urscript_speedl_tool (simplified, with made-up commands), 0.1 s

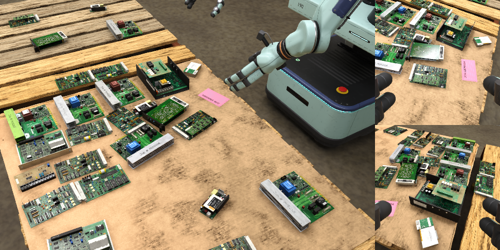R 70 682 1568, -55 58 -60, -74 -1 67, 125, tips 0 -76 176, 15 72 178, -15 72 178. L 191 647 992, -53 70 47, 56 -13 82, 126, tips 0 76 177, 15 -72 178, -15 -72 178. Camera 980, 1 67 74, 100 -1 0

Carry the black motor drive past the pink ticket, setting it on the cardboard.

right: speedl(in_tool([0.008, 0.040, 0.017, 0.23, -0.52, -0.41]), a=5)
right: rq_move(69)
right: set_thumb([0.000, 0.022, -0.005])
right: set_index([0.000, -0.036, -0.005])
right: set_middle([0.000, -0.035, -0.005])
left: speedl(in_tool([0.085, 0.024, 0.156, 0.11, -0.35, 0.56]), a=5)
left: rq_move(69)
left: set_thumb([0.000, -0.022, 0.000])
left: set_index([0.000, 0.031, -0.001])
left: set_middle([0.000, 0.031, -0.001])
